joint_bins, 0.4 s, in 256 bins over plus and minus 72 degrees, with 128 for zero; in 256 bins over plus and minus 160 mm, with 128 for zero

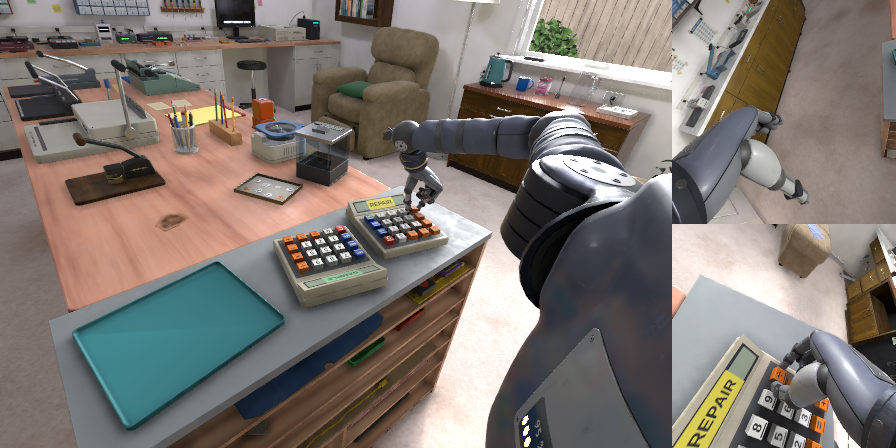R joints 95 110 -110 81 67 -89 121, 176 -755 49, 14 9 -99, -83 -54 -16, 10, tips 15 29 124, 16 64 125, 7 45 63, -10 42 56, -22 42 51. L joints 87 51 -60 120 68 -99 61, 503 197 294, 0 0 -100, -100 0 0, 96, tips 15 12 123, 21 -106 124, 4 -106 125, -13 -107 122, -28 -104 102. Torso joints 616. Base. Camera 255 123 534, 13 -83 -55, -98 -19 6

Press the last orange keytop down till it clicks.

122 124 130 131 118 118 135 34 128 126 128 128 131 128 128 127 131 128 127 130 127 128 129 128 128 128 128 128 128 128 255 128 128 128 128 128 128 128 128 128 128 128 128 128 128 128 128 128 128 128
